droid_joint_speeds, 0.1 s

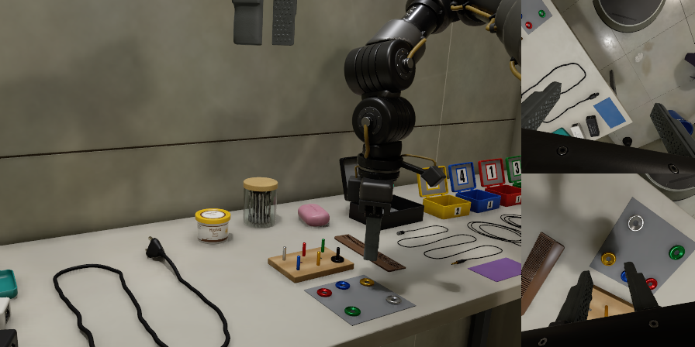R joints -40 114 10 141 -55 -12 148, 286 -435 67, 0 0 -100, 0 100 0, 40. L joints 143 -9 -99 91 -70 52 -165, 380 -75 394, 0 0 -100, 0 100 0, 110. Torso joints 699. Camera 266 371 385, 24 -94 -25, -97 -26 3

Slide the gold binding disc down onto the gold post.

[-0.50, 0.01, 0.13, -0.15, 0.21, -0.25, -0.12, 0.64, 0.00, -0.01, -0.01, -0.01, 0.00, 0.01, -0.01, 0.00, -0.001]
